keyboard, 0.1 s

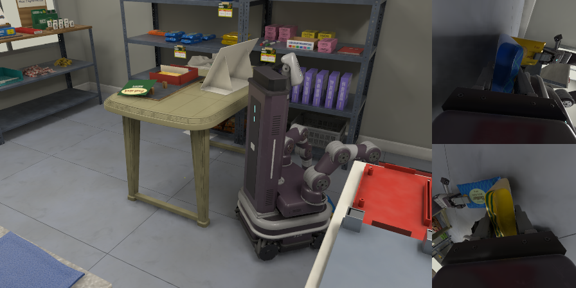R 736 1234 1603, -12 84 53, 20 55 -81, 45. L 685 1315 1823, 25 24 -94, 6 -97 -23, 43. Base. Camera 1370, 0 45 90, 100 -1 0

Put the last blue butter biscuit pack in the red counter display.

R> d1 r8 s4 x10 L> a1 r10 w3 x10
